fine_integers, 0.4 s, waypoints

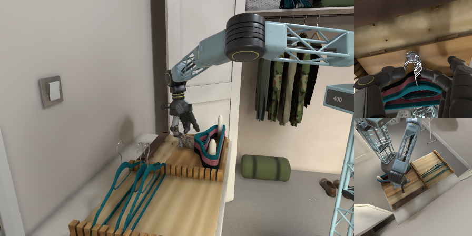R 639 -453 100, -9 9 -99, -70 -72 -1, 34, tips 0 -30 158, 30 95 177, 0 28 160, -30 102 174. Base. Camera 948 653 541, -23 -93 -30, -97 25 -1
63868,-45290,9998,-28561,11612,1798,3443,0,-3010,15831,3034,9501,17650,0,2763,15952,-3034,10185,17405,0,0,0

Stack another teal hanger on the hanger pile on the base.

63877,-45269,10024,-28548,11604,1771,3483,0,-3111,15834,3034,9490,17659,0,2861,15955,-3034,10242,17430,0,0,0
